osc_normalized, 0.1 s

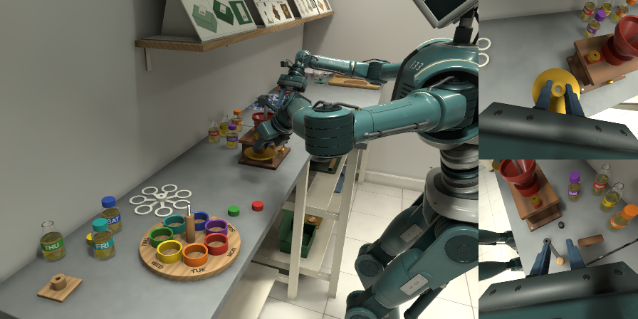R 561 -289 135, 16 63 -76, 97 -26 -1, 31. L 508 121 116, 57 -31 -76, -49 -87 -1, 24. Base. Camera 167 1106 547, 35 -84 -42, -92 -39 1

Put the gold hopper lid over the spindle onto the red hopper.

[0.000, 0.000, 0.000, 0.000, 0.000, 0.000, 0.44, -0.011, -0.094, 0.102, 0.000, 0.000, 0.000, 0.99, 0.000, 0.000, 0.000]
